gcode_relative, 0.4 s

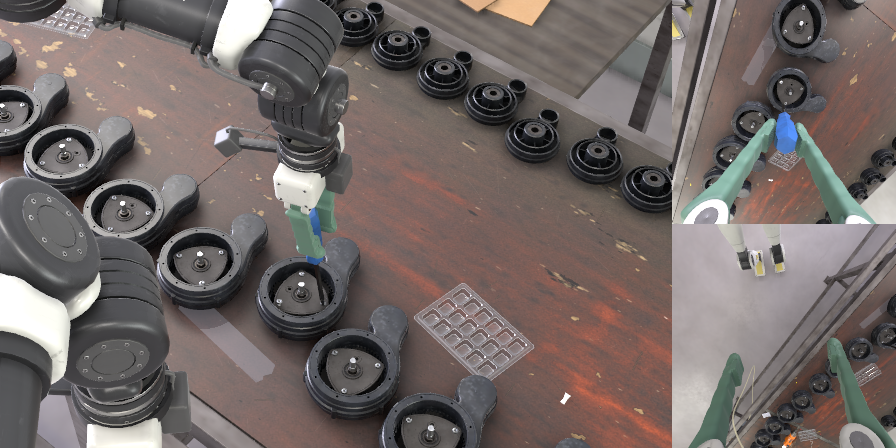R 425 86 405, 0 0 -100, 0 100 0, 124. L 613 509 201, 8 7 -99, 47 88 10, 23. Camera 503 -343 1241, 10 64 -77, 99 -12 3

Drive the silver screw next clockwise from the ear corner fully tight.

T2 G91 G1 X0.7 Y2.7 Z0.5 A-3.9 B-1.7 C42.8 S0.0
